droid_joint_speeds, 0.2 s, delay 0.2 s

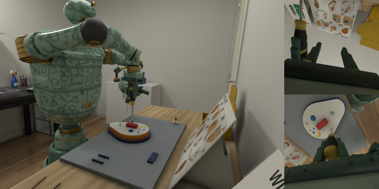R joints 112 0 -103 96 128 -91 54, 393 66 975, 1 -1 -100, -92 40 -1, 29. L joints 77 69 -125 141 -44 -69 -45, 406 170 968, 87 -49 -5, 49 87 0, 56. Torso joints 304. Base. Camera 795 -705 1150, -40 90 -19, 91 42 4

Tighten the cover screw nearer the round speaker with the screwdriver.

[0.36, -0.12, -0.36, 0.02, 0.17, 0.55, 1.82, 0.83, 0.00, 0.00, 0.00, 0.00, -0.01, 0.00, 0.01, 0.49, 0.000, 0.000, 0.000, 0.00]
